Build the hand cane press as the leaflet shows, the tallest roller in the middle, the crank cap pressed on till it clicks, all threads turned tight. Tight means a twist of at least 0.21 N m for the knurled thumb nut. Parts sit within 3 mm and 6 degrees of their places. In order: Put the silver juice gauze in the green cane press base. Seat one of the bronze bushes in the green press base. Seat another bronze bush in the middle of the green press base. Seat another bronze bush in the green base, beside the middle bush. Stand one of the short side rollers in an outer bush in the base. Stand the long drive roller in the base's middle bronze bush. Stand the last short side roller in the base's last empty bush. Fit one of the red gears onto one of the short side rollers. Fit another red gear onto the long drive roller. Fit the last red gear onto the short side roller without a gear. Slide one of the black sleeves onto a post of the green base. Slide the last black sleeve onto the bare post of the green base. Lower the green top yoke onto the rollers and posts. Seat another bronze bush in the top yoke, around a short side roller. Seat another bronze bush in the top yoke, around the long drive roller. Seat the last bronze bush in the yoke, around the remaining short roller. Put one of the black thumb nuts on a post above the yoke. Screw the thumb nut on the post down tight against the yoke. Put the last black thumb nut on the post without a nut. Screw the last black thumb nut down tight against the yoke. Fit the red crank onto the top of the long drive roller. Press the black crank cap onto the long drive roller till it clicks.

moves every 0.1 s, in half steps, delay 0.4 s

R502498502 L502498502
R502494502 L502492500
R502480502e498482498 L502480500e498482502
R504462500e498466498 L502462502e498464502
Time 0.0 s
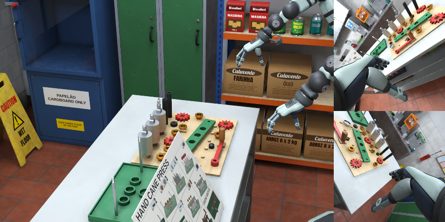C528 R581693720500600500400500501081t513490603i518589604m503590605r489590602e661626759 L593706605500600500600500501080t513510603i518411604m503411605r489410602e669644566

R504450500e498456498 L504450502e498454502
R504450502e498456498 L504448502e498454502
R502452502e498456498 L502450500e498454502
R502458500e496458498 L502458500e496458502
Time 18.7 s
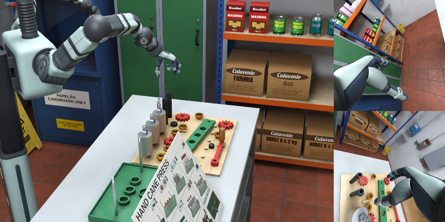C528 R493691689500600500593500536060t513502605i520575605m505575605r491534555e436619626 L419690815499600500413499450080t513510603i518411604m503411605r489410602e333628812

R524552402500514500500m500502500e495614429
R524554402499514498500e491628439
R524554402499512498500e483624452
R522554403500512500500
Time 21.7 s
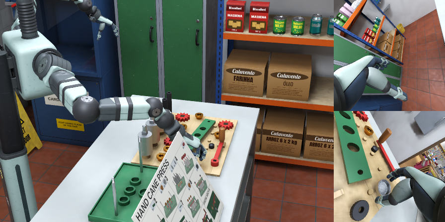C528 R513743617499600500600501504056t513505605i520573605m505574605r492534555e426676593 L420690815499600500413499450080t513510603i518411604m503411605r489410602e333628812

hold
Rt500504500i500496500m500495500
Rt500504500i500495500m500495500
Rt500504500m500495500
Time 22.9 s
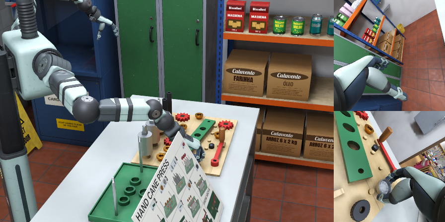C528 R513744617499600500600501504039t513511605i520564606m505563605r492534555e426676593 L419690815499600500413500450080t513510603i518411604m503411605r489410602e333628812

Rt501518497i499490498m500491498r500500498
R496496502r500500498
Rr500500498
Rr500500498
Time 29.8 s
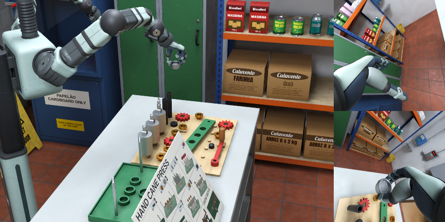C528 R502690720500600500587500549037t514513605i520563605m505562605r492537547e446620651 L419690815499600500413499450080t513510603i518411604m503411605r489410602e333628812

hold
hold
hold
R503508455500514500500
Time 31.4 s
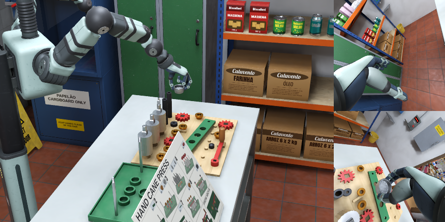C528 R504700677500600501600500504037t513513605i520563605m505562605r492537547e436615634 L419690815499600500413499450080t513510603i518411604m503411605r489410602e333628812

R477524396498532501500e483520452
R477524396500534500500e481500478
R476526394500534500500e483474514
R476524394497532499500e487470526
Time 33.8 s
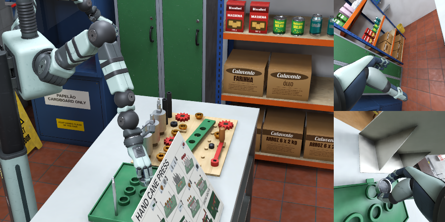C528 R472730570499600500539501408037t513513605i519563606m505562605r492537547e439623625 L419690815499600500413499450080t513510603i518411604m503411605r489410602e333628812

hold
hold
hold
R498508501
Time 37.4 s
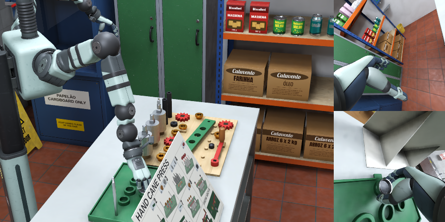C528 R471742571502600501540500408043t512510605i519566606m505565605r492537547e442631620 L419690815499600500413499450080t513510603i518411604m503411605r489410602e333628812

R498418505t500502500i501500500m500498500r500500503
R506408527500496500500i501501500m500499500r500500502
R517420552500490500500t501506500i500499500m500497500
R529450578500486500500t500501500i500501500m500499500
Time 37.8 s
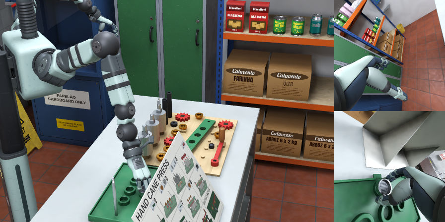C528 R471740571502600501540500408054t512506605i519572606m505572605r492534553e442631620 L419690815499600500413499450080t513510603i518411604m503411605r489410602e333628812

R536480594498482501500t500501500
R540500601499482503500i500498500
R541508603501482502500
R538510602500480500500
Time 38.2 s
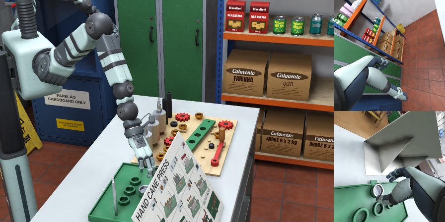C528 R474723578502600501544499410050t513509605i520572606m505571605r492534555e437618630 L419690815499600500413500450080t513510603i518411604m503411605r489410602e333628812

R538508602500480500500
R538508602500482500500
R540508601500482500500
R541508603502480499500
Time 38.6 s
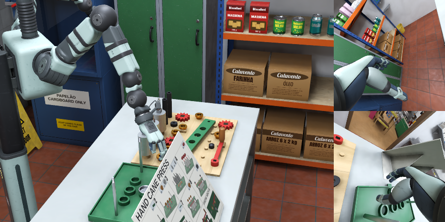C528 R483723600501600501556500417049t513509605i520571606m505570605r492534555e439615643 L420690815499600500413499450080t513510603i518411604m503411605r489410602e333628812

R541508603502480499500
R540508601500482500500
R540508601500482500500
R540508601500480500500
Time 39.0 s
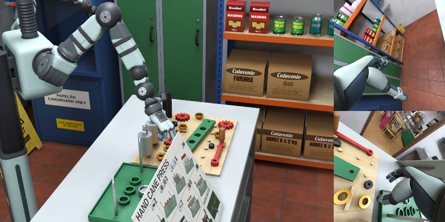C528 R492725622501600500567500426049t513509605i520570606m505570605r492534555e442617655 L419690815499600500413500450080t513510603i518411604m503411605r489410602e333628812

R540508601500480500500
R540508601500480500500
R540508601500482500500
R540508601500482500500
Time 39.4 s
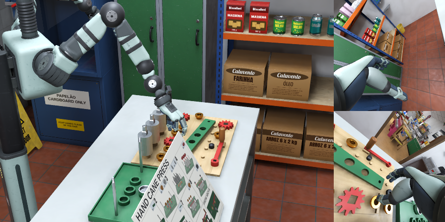C528 R501727644501600500577500436049t513509605i520570606m505570605r492534555e444620668 L419690815499600500413500450080t513510603i518411604m503411605r489410602e333628812

R540508601500480500500
R540508601502480499500
R539508600502480499500
R541508599500482500500
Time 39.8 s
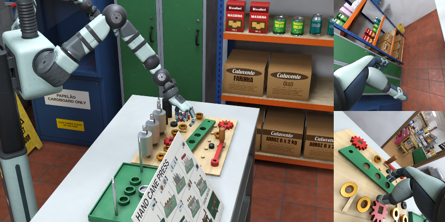C528 R510729666500600500585500447049t513509605i520570606m505570605r492534555e445625679 L419690815499600500413500450080t513510603i518411604m503411605r489410602e333628812

R540510597500482500500
R534518586500484500500
R527526565500486500500
R515518535
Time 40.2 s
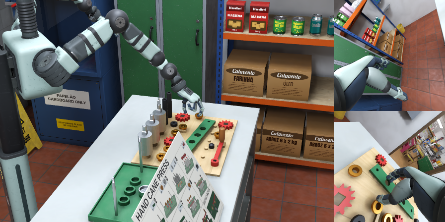C528 R519731688500600500592500460049t513509605i520570606m505570605r492534555e445632687 L419690815499600500413500450080t513510603i518411604m503411605r489410602e333628812

R503506510
hold
hold
hold
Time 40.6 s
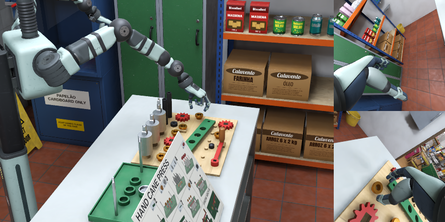C528 R526736705499600499595501470049t513509605i520570606m505570605r492534555e447643694 L419690815499600500413499450080t513510603i518411604m503411605r489410602e333628812

hold
R502500495
hold
hold
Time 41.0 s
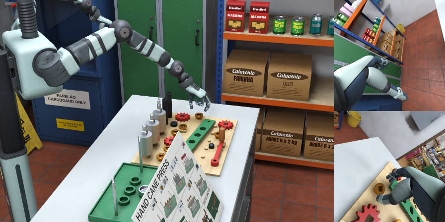C528 R526736706500600500595500470049t513509605i520570606m505570605r492534555e447644695 L419690815500600500413500450080t513510603i518411604m503411605r489410602e333628812

R498498496
hold
hold
R500516496502500499500
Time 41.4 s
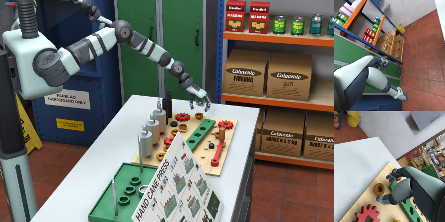C528 R526736706500600500595500470049t513509605i520570606m505570605r492534555e448645694 L419690815499600500413499450080t513510603i518411604m503411605r489410602e333628812

R501532493
R499536494
R498528496
R498516496
hold
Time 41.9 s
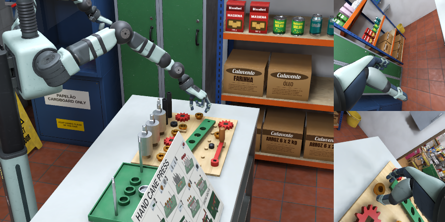C528 R526738705500600500595500470049t513509605i520570606m505570605r492534555e448645694 L419690815500600500413500450080t513510603i518411604m503411605r489410602e333628812

hold
Rt500501500i500499500m500498500
Rt500504500i500496500m500495500
R499498498m500495500
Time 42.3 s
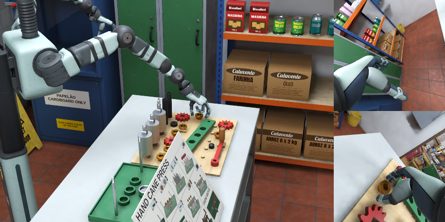C528 R527744705500600500595500470049t513509605i520570606m505570605r492534555e449650694 L419690815499600500413499450080t513510603i518411604m503411605r489410602e333628812

Rt500505500i500496500m500495500
Rt500504500i500495500m500495500
Rt500504500i500495500m500495500
Rt500504500i500494500m500495500
Rt500504500i500493500m500495500
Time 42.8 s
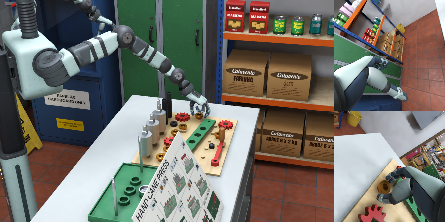C528 R527744705500600500595500470042t513512605i520567606m505566605r492534555e449650694 L419690815499600500413500450080t513510603i518411604m503411605r489410602e333628812

Rt500501500i500493500m500494500
Rt500503499i500497499m500498499
Rt501510498i499496498m500497498r500500499
Rt501518496i499494498m500495497r500500497
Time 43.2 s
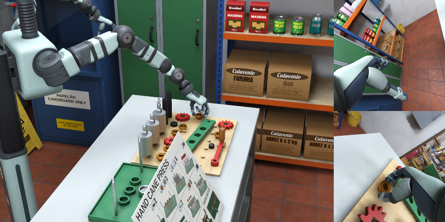C528 R527744705500600500595500470033t513516605i520561606m505560606r492534555e449650694 L419690815499600500413500450080t513510603i518411604m503411605r489410602e333628812

Rt502520496i499492498m500493498
Rt501518496i499491498m500492498
Ri499490498r500500498
Rr500500498
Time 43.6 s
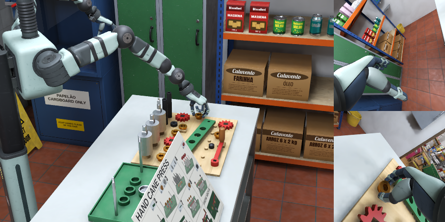C528 R527744705500600500595500470030t513516604i520559605m505559605r492534555e449650694 L419690815499600500413499450080t513510603i518411604m503411605r489410602e333628812

Rr500500498
hold
Rr500500498
R497498499
hold
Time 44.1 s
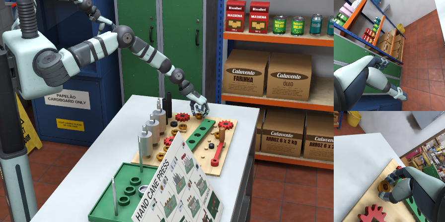C528 R527744705500600500595500470029t513518604i520559606m505559605r492534551e449650694 L419690815499600500413500450080t513510603i518411604m503411605r489410602e333628812

Rt502517496r500501498
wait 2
R497466495
R499438487r500501499
R505438456
R508456420
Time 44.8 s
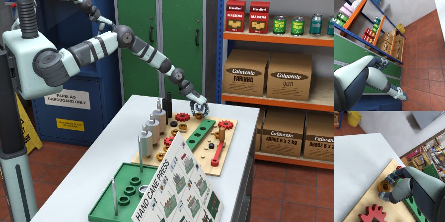C528 R526744705500600500595500470029t513518604i520559606m505559605r492534548e449650694 L419690815499600500413500450080t513510603i518411604m503411605r489410602e333628812

R514472397
R514482389
R506488387
R495486388
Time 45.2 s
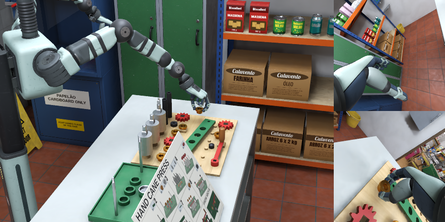C528 R527735701500600500595500470029t513517604i520559606m505559605r492535547e448642692 L419690815499600500413499450080t513510603i518411604m503411605r489410602e333628812

R483484391
R472482392
R463482395499500498500
R455484397e489468451
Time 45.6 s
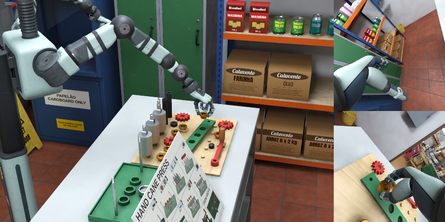C528 R530730679500600500595500470029t513518604i520559606m505559605r492536547e451635680 L419690815499600500413499450080t513510603i518411604m503411605r489410602e333628812

R449484400
R446484402
R444484403
R444484403
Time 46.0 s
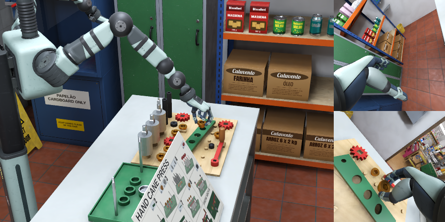C528 R525727656501600500595500470029t513518604i520559606m505559605r492536547e450628667 L419690815499600500413500450080t513510603i518411604m503411605r489410602e333628812

R444484403
R442484404
R438484409
R433482411
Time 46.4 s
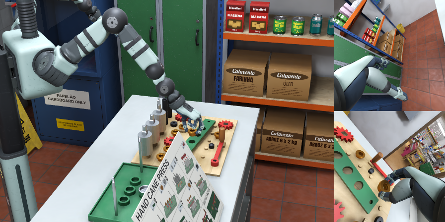C528 R514724635501600500595499470029t513518604i520559606m505559605r492536547e446621655 L419690815499600500413499450080t513510603i518411604m503411605r489410602e333628812

R425482418e467484457
R416486427e478488476
R408486437e488492491
R404488446e497498499
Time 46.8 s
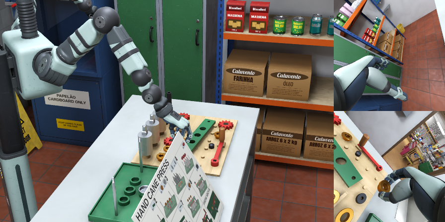C528 R501721614501600500595499470029t513518604i520559606m505559605r492536547e440616641 L419690815499600500413499450080t513510603i518411604m503411605r489410602e333628812

R403494453497500499500e499504489
R406508458e502514474
R424534466e514532458
R445560475e516548446
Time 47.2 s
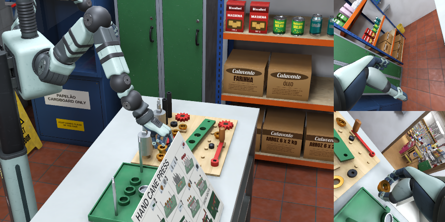C528 R484718598501600500595499470029t513518604i520559606m505559605r492536547e435614635 L419690815499600500413500450080t513510603i518411604m503411605r489410602e333628812

R472580486
R491582496
R498552501
hold
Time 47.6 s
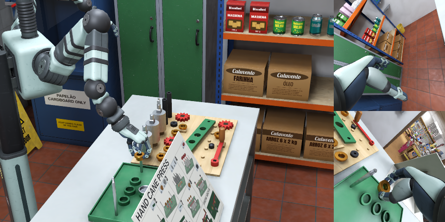C528 R466720590501600499595499470029t513518604i520559606m505558605r492536547e436617629 L419690815499600500413500450080t513510603i518411604m503411605r489410602e333628812

hold
hold
hold
hold
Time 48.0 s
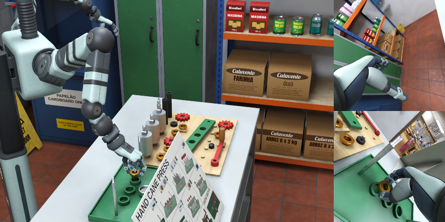C528 R462736588500600499595499470029t513518604i520559606m505559605r492536547e438627619 L420690815499600500413499450080t513510603i518411604m503411605r489410602e333628812

hold
hold
R496498502
hold
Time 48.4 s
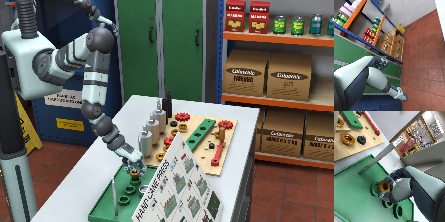C528 R462735588501600499595499470029t513518604i520559606m505559605r492536547e438627619 L419690815499600500413500450080t513510603i518411604m503411605r489410602e333628812

hold
hold
R500508500502500499500
R500516500
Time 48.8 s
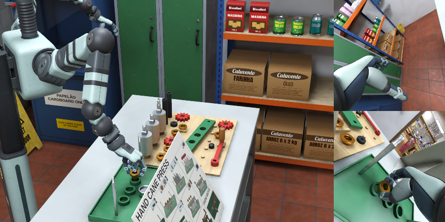C528 R462736588501600499595499470029t513518604i520559606m505558605r492536547e438627619 L419690815499600500413500450080t513510603i518411604m503411605r489410602e333628812

R498518501
R498516501
R497514499
R497514499
R497510499
